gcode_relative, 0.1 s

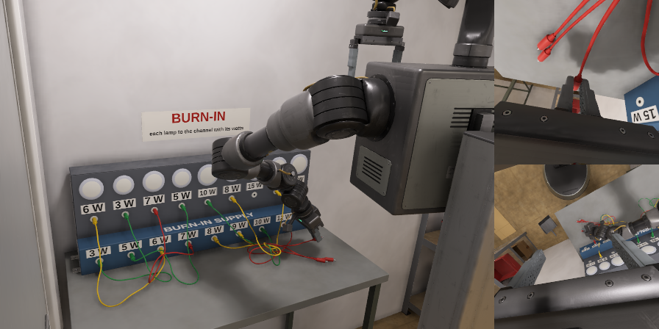R 313 48 634, 0 0 -100, 0 100 0, 110. L 487 65 62, 12 -51 -85, 97 23 0, 12. Base. Camera -603 600 712, 92 -23 -32, -23 -97 5

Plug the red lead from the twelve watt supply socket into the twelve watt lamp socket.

T2 G91 G1 X12.0 Y-1.7 Z8.6 A-2.5 B-0.9 C6.8 S0.3
